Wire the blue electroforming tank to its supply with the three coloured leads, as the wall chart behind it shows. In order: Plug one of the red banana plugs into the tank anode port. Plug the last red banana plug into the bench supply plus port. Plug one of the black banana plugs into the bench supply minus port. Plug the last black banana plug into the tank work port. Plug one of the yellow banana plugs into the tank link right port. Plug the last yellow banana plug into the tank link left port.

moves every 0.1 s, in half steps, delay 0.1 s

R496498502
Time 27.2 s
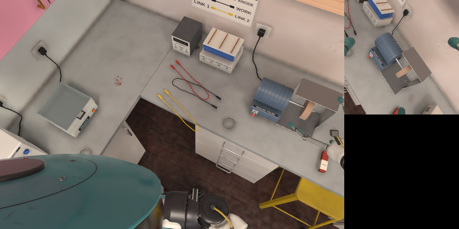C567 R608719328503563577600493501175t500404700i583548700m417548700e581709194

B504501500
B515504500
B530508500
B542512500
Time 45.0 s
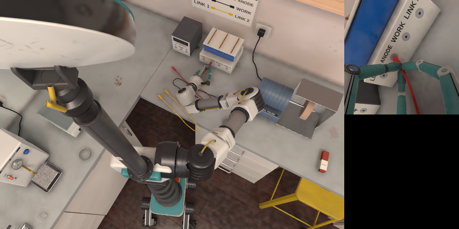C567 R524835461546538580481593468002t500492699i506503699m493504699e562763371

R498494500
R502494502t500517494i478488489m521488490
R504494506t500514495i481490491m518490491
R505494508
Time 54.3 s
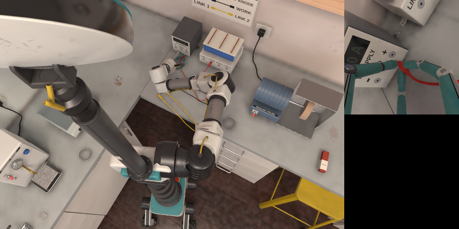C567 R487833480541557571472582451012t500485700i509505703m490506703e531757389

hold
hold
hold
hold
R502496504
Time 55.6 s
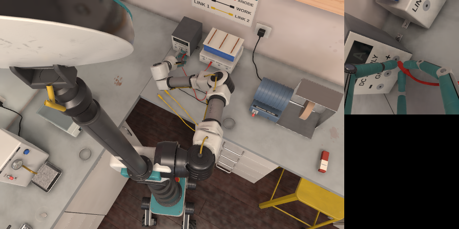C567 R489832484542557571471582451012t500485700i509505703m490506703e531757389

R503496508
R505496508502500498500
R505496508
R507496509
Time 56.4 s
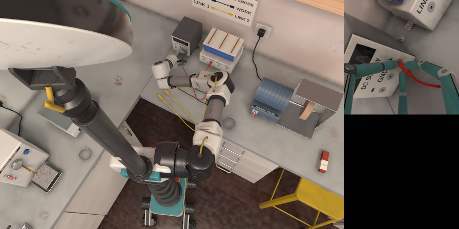C567 R490832486542556571471583452014t500485700i509508703m490509703e531756389

R502498502i497496497m503495497
R500498500i499499499m501498499
R498498498t500499500i500501500m500501500
R495500492t500498500i500502501m500503501
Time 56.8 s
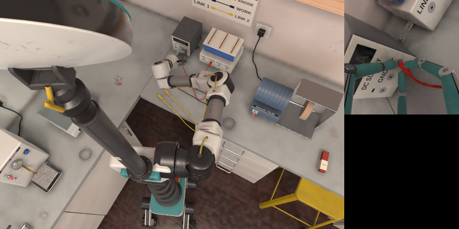C567 R491832486542556571471583452014t500485700i510506702m489507702e531756389

R491504487506500496500t500497500i501502500m499502500
R489510483513498491500t500497500i501502500m498502500
R487514483519498489500t500495500i505503499m495503499
R487514483521498488500t500498500i505502498m495502498
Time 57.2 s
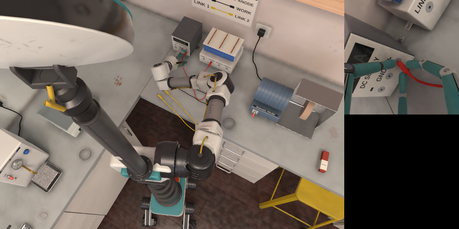C567 R490833484543553573473585455020t500482700i512509703m488510703e530758389

R489514485521498488500t500501500i502500498m498499498e478524498
R489514485519498489500t500503500i499498498m501497498
R491508489513500493500t500504500
R496502494506500496500t500503500m502498499
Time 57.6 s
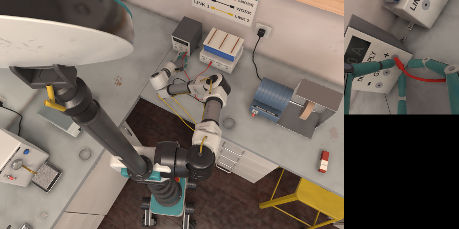C567 R488835482546540579480592465024t500481700i515510700m484510701e526763388

Ri499499500
hold
hold
Rt500503500i497498500m503498500
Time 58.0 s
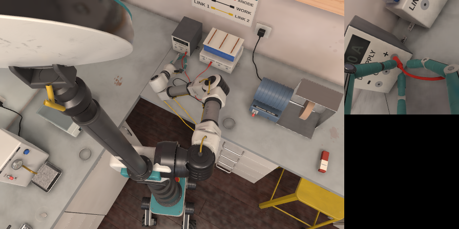C567 R488835482546537580481593468020t500484700i514508700m486508700e526764388

Rt500505500i495497500m505497500
Rt500505500i495497500m505497500
Rt500505500i495497500m505497500
Rt500500499i495497500m505497500
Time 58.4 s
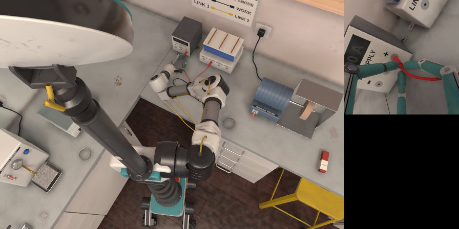C567 R488835482546537581481593468008t500489700i509505700m491505700e526764388

Rt500499500i499499500m505497500
Rt500505499i495497498m505497498
Rt500513496i486492493m513493493
R498498498t500516494i481489491m517490491
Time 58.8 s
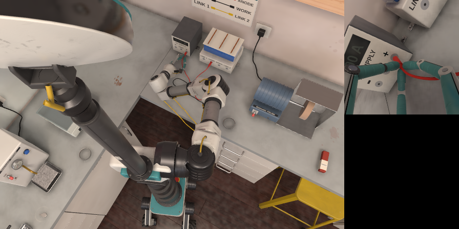C567 R488835482546537581481593468003t500491699i507504700m495503700e526764388

hold
hold
R498496498
R498494498
R500494502
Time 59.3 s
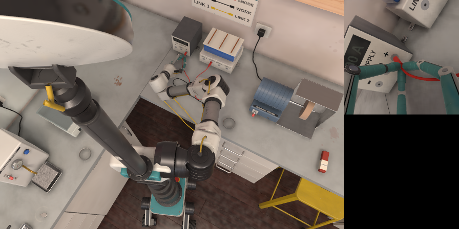C567 R488835482546537581482593468002t500492699i507504700m495503699e526764388

R504494506
R505494508
R509496511t500515495i480487490m519489491
R511496513t500516494i477486489m521487489
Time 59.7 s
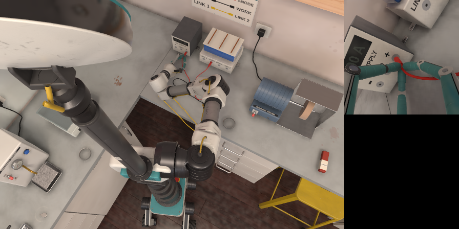C567 R488834482546537581481593468002t500493698i507505700m495504699e526763388

R513496517t500518493i475484487m524486487
R514496519
R516496519
hold
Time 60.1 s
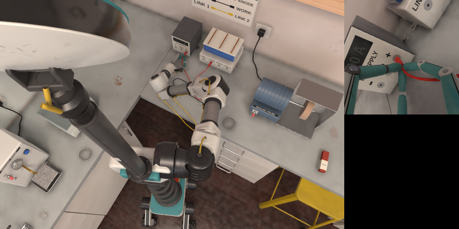C567 R488834483546537581481593467002t500494697i506506700m495505699e526763388

hold
R505498506
R500498500
R496496496
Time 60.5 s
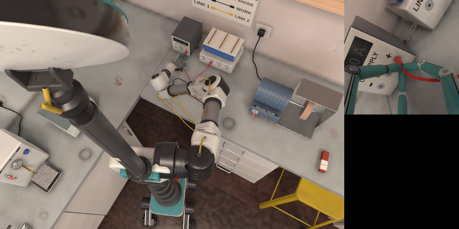C567 R489834484546538581481593467002t500494698i506506700m495505699e526763388

R495496494
R495496494
Rt500515495i479486490m520487490
Rt500511496i482488492m517489492
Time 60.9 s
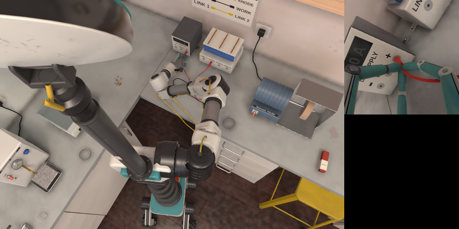C567 R489834483546537580481593468001t500494698i506505700m495504699e526763388

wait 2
Rt500510497i484490493m515491493
Rt500503499i493495496m506496496
Rt500494501i503501499m496502499
Rt500492501i507503499m492504500
Rt500492501i507503500m491505501
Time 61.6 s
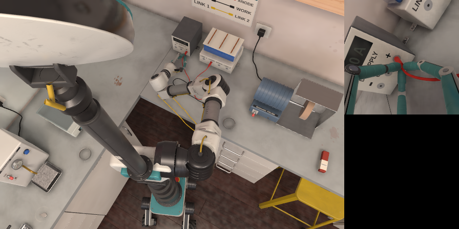C567 R489834483546537580481593468004t500491698i508505700m494504699e526763388

Rt500497501m495502501
R496486496498500500500i501500500
R495464492496500502500m501500500
R488446475492510505500m501500500
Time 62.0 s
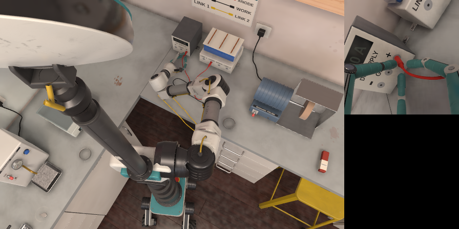C567 R488834483546538580481593467019t500484700i514508699m486508700e526763388

R478440452487524509500e489470511
R486452429485540511500
R513472417487554509500
R543490411491562507500
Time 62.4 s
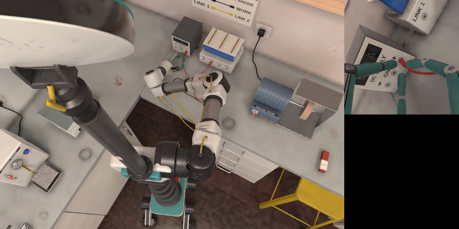C567 R486825475553545572473589464018t500485700i514508699m487508700e525758390

R561498413494566505500
R567502413496566506500e494486505
R569502415496566506500e493434517
R569500415498564504500e492408521
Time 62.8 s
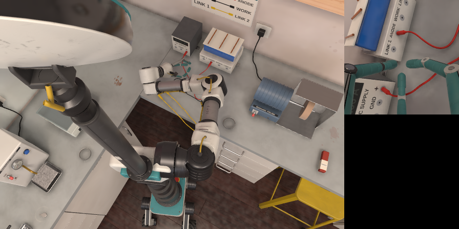C567 R497825458573552545456586474018t500485700i514508699m487508700e524762389

R571500413498566506500e503420514
R575500414497566508500e515438507
R577500416497568508500e530450498
R577502416499566508500e537448495
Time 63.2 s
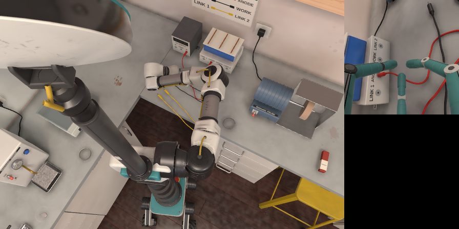C567 R511826441583555513446584493018t500485700i514508699m487508700e525747392

R575508416499564508500e537440493
R571516421500558506500e533448493
R560528431500548504500e531470490
R547534446500534502500
